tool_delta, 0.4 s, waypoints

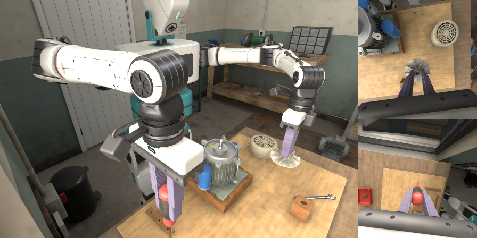R -28 337 255, 0 100 0, -71 0 71, 28. L 355 436 535, 0 100 -1, 71 0 71, 23. Base. Camera 597, -1 49 87, 100 2 0

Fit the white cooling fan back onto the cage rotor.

R500500500500500500472 L531470414500500500477 B500500500
